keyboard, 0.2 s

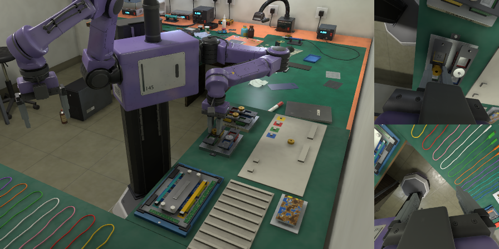R -395 474 803, 0 100 0, -88 0 -47, 94. L 101 706 1091, 0 100 0, 90 0 -43, 23. Base. Camera 1563, 0 53 85, 100 1 0

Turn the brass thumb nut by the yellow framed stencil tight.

L> e23 x10
